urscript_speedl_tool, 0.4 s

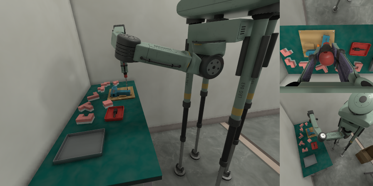R -122 202 887, 0 100 0, 12 0 -99, 31. Base. Camera 414, -3 41 91, 100 7 0

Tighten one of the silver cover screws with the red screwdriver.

speedl(in_tool([0.001, -0.003, -0.005, 0.00, 0.00, 1.93]), a=5)
rq_move(207)
set_base([0.000, 0.000, 0.000])
